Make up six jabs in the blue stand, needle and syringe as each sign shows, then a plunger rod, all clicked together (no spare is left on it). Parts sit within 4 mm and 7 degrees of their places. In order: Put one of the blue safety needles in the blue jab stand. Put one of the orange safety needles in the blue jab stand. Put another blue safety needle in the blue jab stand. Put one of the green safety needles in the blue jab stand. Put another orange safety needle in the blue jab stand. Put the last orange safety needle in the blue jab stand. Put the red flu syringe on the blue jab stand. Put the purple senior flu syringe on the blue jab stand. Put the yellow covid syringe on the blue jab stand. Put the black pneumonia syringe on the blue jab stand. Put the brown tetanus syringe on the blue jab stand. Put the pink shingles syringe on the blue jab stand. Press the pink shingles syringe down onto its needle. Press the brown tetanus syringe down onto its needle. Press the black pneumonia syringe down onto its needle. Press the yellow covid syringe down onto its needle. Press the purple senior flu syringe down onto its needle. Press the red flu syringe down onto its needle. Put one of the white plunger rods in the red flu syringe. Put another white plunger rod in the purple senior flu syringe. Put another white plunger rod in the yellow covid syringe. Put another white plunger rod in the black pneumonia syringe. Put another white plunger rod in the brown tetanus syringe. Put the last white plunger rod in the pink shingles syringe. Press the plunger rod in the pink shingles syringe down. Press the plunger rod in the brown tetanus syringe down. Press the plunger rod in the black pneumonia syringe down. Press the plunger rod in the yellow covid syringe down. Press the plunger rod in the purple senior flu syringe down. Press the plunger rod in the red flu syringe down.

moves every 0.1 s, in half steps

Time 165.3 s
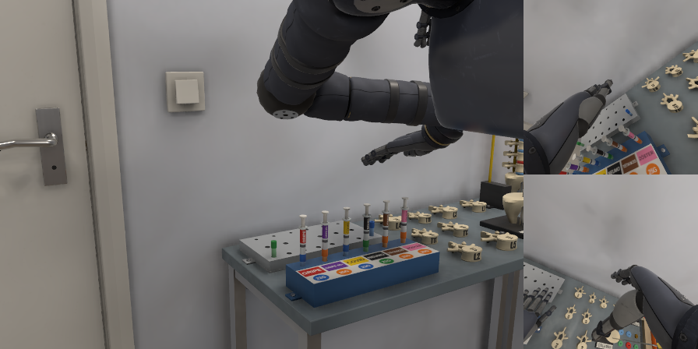C512 R594483504500600500469500595096t515488623i521606624m504606625r487607622l472604602e674468468 L573556478490597520545523413025t559398574i525362602m504353608r482362604l459380588e509506435

Lt484535513i492579521m501597481r506587497l510558513
Lt472544504i497567508m502578454r507586460l517577482
Lt472538494i501544497m502536454r505552447l514558459
Lt481525494r502514463l510524460
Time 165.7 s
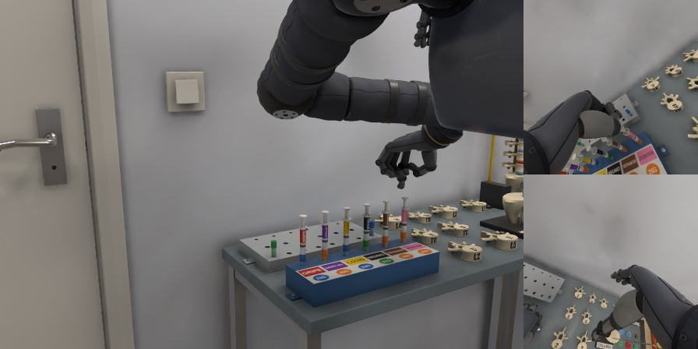C512 R594483504500600500469500595096t515488623i521606624m504606625r487607622l472604602e674468468 L573557478490597520545523413000t533442586i517445626m505456582r490459579l474459579e509506435

Li500506498m501501493
Lt496503498l501500495
L500504500t496503498i500501500r500500499
L500510500l501500499
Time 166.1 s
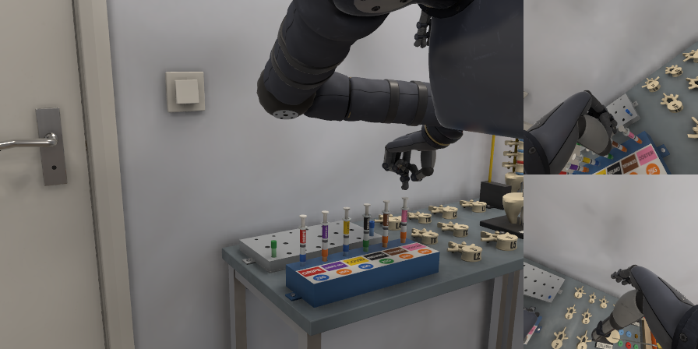C512 R594483505500600500469500595096t515488623i521606624m504606625r487607622l472604602e674468468 L573557478490597520545523413000t523454582i517452624m506457575r490460567l477462561e509506435

L500516500t498502499
L500518500
L499524497
L499532494
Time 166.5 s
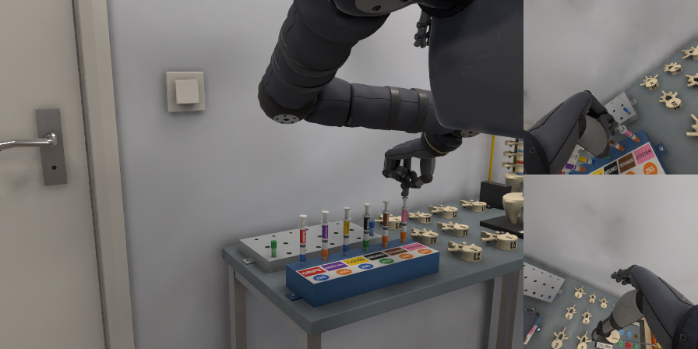C512 R594483505500600500469500595096t515488623i521606624m504606625r487607622l472604602e674468468 L573561478490597521545523413000t521456580i517452625m506457575r490460566l478462560e510508434

L497530493e502508497
hold
hold
Li501504499
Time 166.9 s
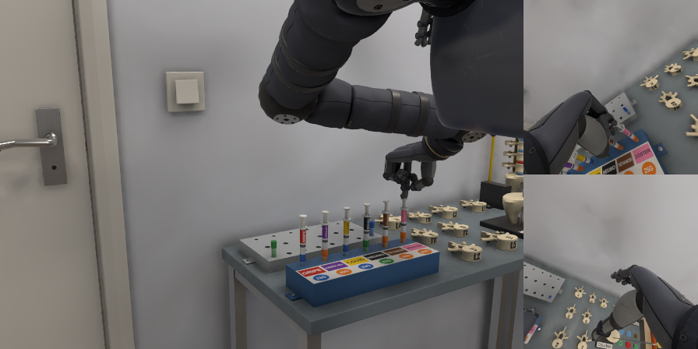C512 R594483504500600500469500595096t515488623i521606624m504606625r487607622l472604602e674468468 L573561478490597523545525414000t521456580i517449625m506457575r490460566l478462560e510508434

L497528498
Li501505498
L498524496i501506498
L497510501i501507498
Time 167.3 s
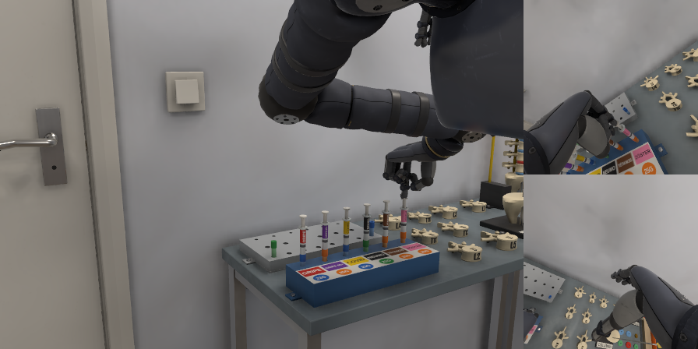C512 R594483504500600500470500595096t515488623i521606624m504606625r487607622l472604602e674468468 L573561478490597523545525414000t521456580i517449625m506457575r490460566l478462560e510508434

L497492505i501507498
L499480506
L496472500i500501500
L473478483i499498501
